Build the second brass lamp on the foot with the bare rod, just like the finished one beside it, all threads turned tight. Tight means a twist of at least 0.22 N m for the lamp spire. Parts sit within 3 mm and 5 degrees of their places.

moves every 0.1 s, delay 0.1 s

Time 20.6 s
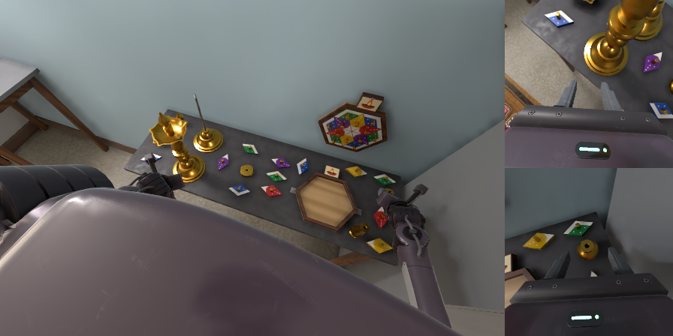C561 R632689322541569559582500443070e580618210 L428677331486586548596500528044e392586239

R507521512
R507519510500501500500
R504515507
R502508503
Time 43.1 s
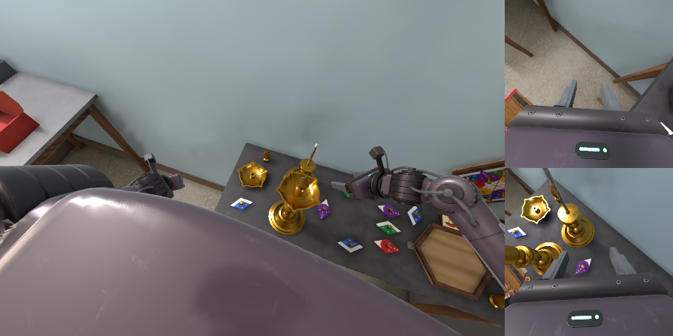C561 R577656322476583551591501542075e613593216 L428677331486587548596500528044e391586238

R545505467498516501500
R545505467498516500500
R545505468499517500500
R545506468499518500500
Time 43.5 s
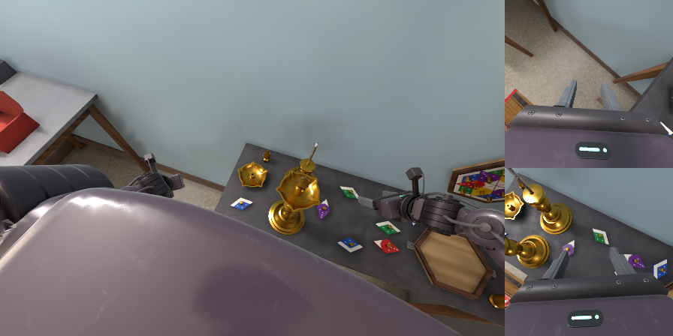C561 R597659308488584553598503519075e618585200 L428677331486586548596500528044e391586238

R544506467498518500500
R545505467498518500500
R544505468499518500500
R543505468499518500500
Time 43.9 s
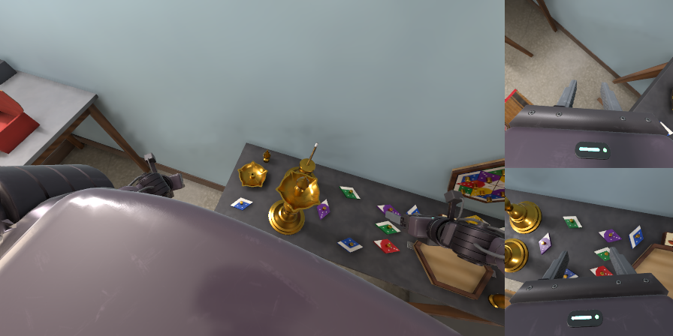C561 R617661294502585553600503491075e620574188 L428677331486586548596500528044e391586238

R543505468498518500500
R543504468498519500500
R543504468499519500500
R543505467499518500500
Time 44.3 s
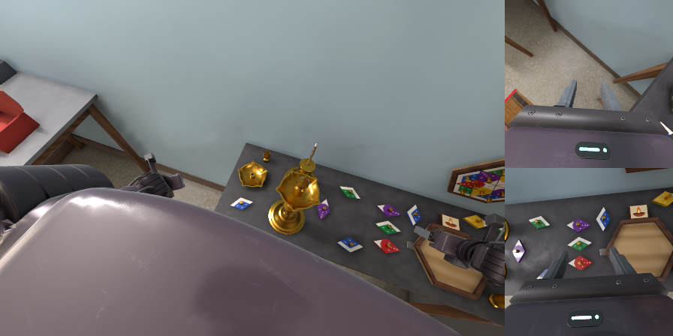C561 R636663280516586548593503464075e621564183 L428677331486586548596500528044e391586239

R543505466498518500500
R543505465498518500500
R544505465498518500500
R544506465498517500500
